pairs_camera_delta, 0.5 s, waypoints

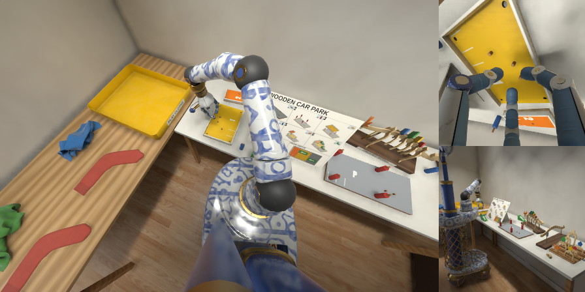R -36 -183 841, 32 50 80, -18 -80 57, 29, tips 0 -22 147, 20 11 147, -19 11 147. Base. Camera 784, 0 -40 -92

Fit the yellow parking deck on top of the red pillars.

position x=-15 y=-7 z=+17 rotation rx=+0.4 ry=-0.2 rz=-0.1 grip=-1 thumb thumb_x=+0 thumb_y=+0 thumb_z=+0 index index_x=+0 index_y=+0 index_z=+0 middle middle_x=+0 middle_y=+0 middle_z=+0 | base forward=+0 left=+0 turn_left=+0.0
